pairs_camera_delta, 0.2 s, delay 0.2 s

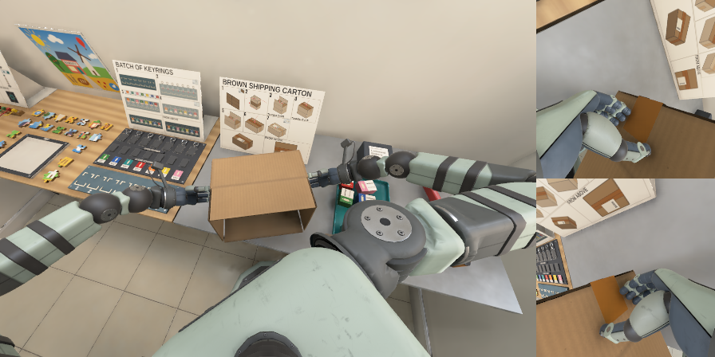R 114 1 594, -99 14 -7, -5 20 98, 50, tips 13 6 104, 18 67 106, 3 70 105, -10 70 102. L -174 36 575, 99 -14 10, 7 -20 -98, 49, tips 13 -8 105, 18 -69 105, 4 -70 105, -10 -71 102. Base. Head -32 58. Camera 664, 0 -52 -85

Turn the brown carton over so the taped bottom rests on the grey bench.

R: position x=-5 y=+21 z=+15 rotation rx=-30.8 ry=+4.2 rz=-4.3 grip=+3 thumb thumb_x=+0 thumb_y=+0 thumb_z=+0 index index_x=+0 index_y=+5 index_z=-1 middle middle_x=+0 middle_y=+0 middle_z=+0 ring ring_x=+0 ring_y=+0 ring_z=+0 | L: position x=+7 y=+25 z=+10 rotation rx=-30.8 ry=+4.1 rz=-3.9 grip=-13 thumb thumb_x=+0 thumb_y=-9 thumb_z=-1 index index_x=+0 index_y=+5 index_z=+0 middle middle_x=+0 middle_y=+2 middle_z=+0 ring ring_x=+0 ring_y=+0 ring_z=+0
